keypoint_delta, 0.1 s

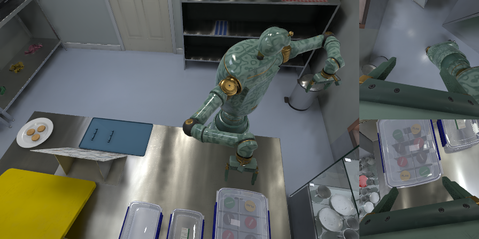R 215 973 323, -7 89 -46, -99 1 16, 110. L 803 1026 913, -1 100 0, -99 -1 -14, 110. Base. Camera 1204, -5 82 57, 100 7 0

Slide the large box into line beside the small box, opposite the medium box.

done
